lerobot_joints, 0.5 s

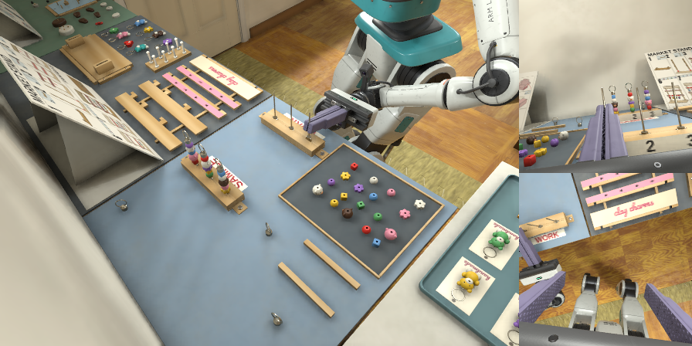R joints 105 0 -78 88 104 -102 90, 367 68 262, 0 0 -100, 0 -100 0, 128. L joints 6 49 -72 105 -80 -98 118, 414 340 58, 88 40 26, 42 -91 -1, 1. Torso joints 345. Base. Camera 650 843 565, -13 -63 -77, -95 30 -8
{"right_j1.pos": 104.7, "right_j2.pos": 0.4, "right_j3.pos": -78.2, "right_j4.pos": 87.8, "right_j5.pos": 104.5, "right_j6.pos": -102.1, "right_j7.pos": 90.5, "right_grip.pos": 100, "left_j1.pos": 6.2, "left_j2.pos": 49.4, "left_j3.pos": -72.4, "left_j4.pos": 105.3, "left_j5.pos": -80.1, "left_j6.pos": -98.1, "left_j7.pos": 118.0, "left_grip.pos": 1, "t1.pos": 345.5, "forward.pos": 0.0, "left.pos": 0.0, "turn_left.pos": 0.0}

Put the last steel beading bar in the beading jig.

{"right_j1.pos": 104.7, "right_j2.pos": 0.4, "right_j3.pos": -78.2, "right_j4.pos": 87.7, "right_j5.pos": 104.5, "right_j6.pos": -102.1, "right_j7.pos": 90.4, "right_grip.pos": 100, "left_j1.pos": 6.1, "left_j2.pos": 48.5, "left_j3.pos": -72.4, "left_j4.pos": 103.2, "left_j5.pos": -80.4, "left_j6.pos": -98.0, "left_j7.pos": 119.2, "left_grip.pos": 0, "t1.pos": 345.5, "forward.pos": 0.0, "left.pos": 0.0, "turn_left.pos": 0.0}
